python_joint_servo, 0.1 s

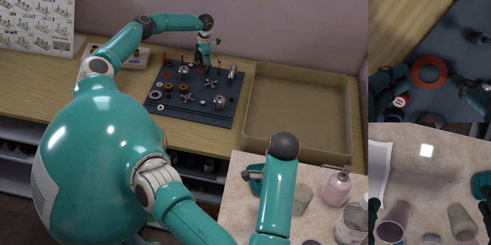R joints 10 95 43 127 -66 112 167, 302 -382 255, 0 1 -100, 50 87 0, 126, tips 0 -75 146, 12 74 147, -12 74 147. L joints 96 62 -87 48 -76 75 -91, 627 425 29, 0 0 -100, -12 -99 0, 54, tips 0 37 145, 12 -35 146, -12 -35 146. Torso joints 420. Base. Camera -198 -763 1187, 36 58 -73, 86 -51 1
right.servo_j([0.182, 1.652, 0.759, 2.213, -1.158, 1.960, 2.906])
right.gripper.move(0.126)
right.move_thumb(0.000, -0.075, 0.146)
right.move_index(0.012, 0.074, 0.147)
right.move_middle(-0.012, 0.074, 0.147)
left.servo_j([1.679, 1.084, -1.526, 0.839, -1.328, 1.311, -1.590])
left.gripper.move(0.054)
left.move_thumb(0.000, 0.037, 0.145)
left.move_index(0.012, -0.035, 0.146)
left.move_middle(-0.012, -0.035, 0.146)
torso.move(0.420)
base.move(0.000, 0.000, 0.000)

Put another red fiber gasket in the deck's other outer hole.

left.servo_j([1.676, 1.076, -1.525, 0.831, -1.328, 1.308, -1.592])
left.gripper.move(0.055)
left.move_index(0.012, -0.036, 0.146)
